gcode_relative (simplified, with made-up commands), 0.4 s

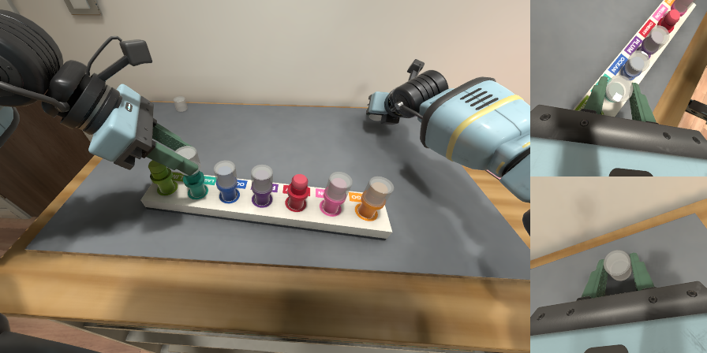R 856 -210 32, 78 3 -63, 1 -100 -3, 35. L 463 186 130, 29 -54 -79, -88 -47 0, 34. Base. Head 10 46. Camera 219 14 367, 68 12 -72, 17 -98 0

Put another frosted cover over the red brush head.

T1 G91 G1 X0.0 Y0.0 Z0.0 A0.0 B0.0 C0.0 S32.5
T2 G91 G1 X0.3 Y-0.1 Z-21.6 A0.0 B0.0 C0.0 S32.5
